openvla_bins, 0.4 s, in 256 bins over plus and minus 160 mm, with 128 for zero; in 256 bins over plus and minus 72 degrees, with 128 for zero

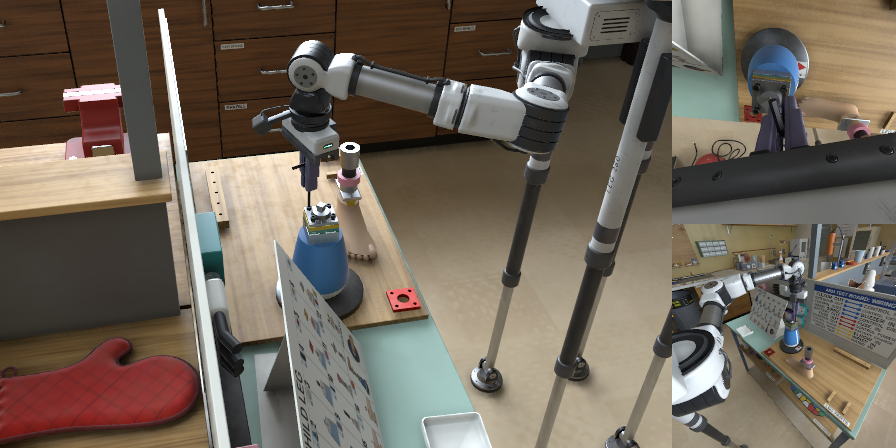R -47 -74 1385, -4 78 63, -54 -54 64, 4. Base. Camera 1865, 3 -79 -62

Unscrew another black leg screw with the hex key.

128 133 132 128 134 133 1 128 128 128
